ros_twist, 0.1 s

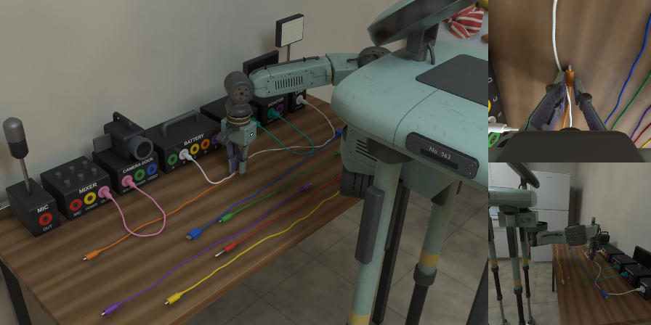R 635 16 22, 0 0 -100, -98 -17 0, 13. Base. Camera -337 893 905, 61 -57 -55, -68 -74 0

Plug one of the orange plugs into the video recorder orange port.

twist: {linear: {x: -0.001, y: 0.000, z: 0.058}, angular: {x: 0.00, y: 0.00, z: 0.00}}
gripper: {position: 0.000}
cmd_vel: {linear: {x: 0.000, y: 0.000}, angular: {z: 0.00}}
